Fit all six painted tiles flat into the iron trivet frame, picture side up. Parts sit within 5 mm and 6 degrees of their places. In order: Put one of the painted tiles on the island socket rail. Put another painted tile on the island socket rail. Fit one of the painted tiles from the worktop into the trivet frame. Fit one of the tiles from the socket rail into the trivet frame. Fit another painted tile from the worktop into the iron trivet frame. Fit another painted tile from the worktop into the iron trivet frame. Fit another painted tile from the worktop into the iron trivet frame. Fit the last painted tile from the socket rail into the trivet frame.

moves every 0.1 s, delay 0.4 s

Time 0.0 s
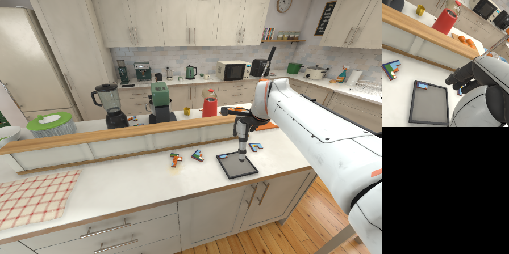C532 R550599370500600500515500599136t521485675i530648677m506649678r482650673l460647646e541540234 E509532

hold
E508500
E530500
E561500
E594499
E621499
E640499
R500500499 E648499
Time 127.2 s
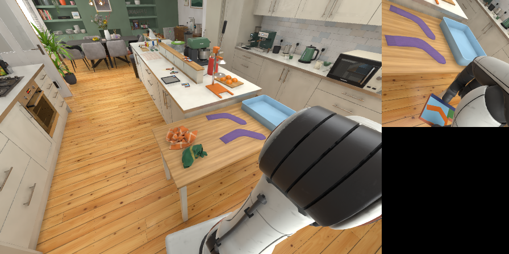C541 R616649353500600500527500596030t521531677i521601678m509564589r486561579l469559572e537536274 E483541

B494543502
B494540502
B495536502
B495532502
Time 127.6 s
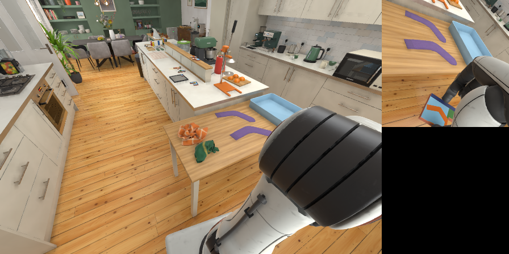C541 R617649353500600500527500596030t521531677i521601678m509564589r486561579l469559572e537536274 E483541

B496529501
B496526501
B497522501
B498517501
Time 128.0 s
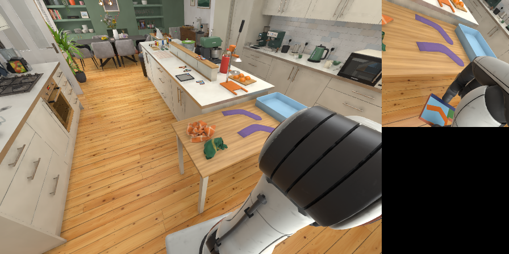C541 R617649353500600500527500596030t521531677i521601678m509564589r486561579l469559572e536536274 E483541

B499513500
B499509500
hold
B500502500
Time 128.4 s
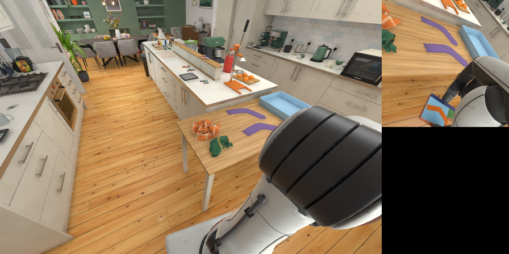C541 R617649353500600500527500596030t521531677i521601678m509564589r486561579l469559572e536536274 E483541

B503504497
B506509493
B510514489
B514519486
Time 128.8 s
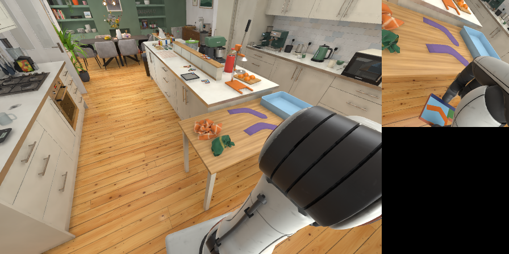C541 R617649353500600500527500596030t521531677i521601678m509564589r486561579l469559572e535536273 E483541

B517524482
B520528479
B523532476
B527536472
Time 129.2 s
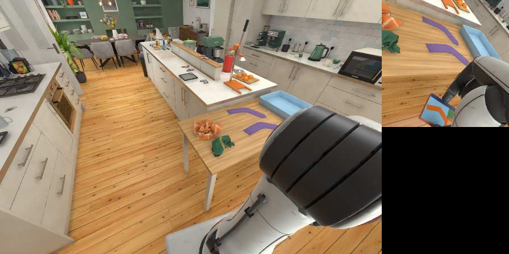C541 R616649353499600500527500596030t521531677i521601678m509564589r486561579l469559572e535536273 E483541

B529540469
B532543466
B534546465
B537549462
